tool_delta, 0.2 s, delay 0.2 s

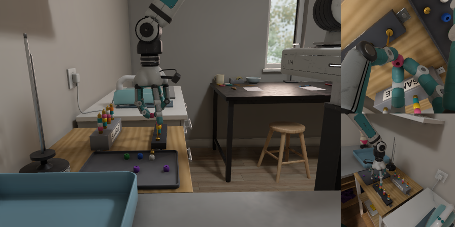R -64 196 799, -1 100 0, -100 -1 1, 13, tips 0 -14 145, 93 -30 144, 8 12 146, -9 12 145, -89 -29 145. Base. Camera 313, 0 24 97, 100 2 0

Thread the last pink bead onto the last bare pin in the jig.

R491484500501500500487t500506497i500500499m496494496r504495497l501500500 B500500500
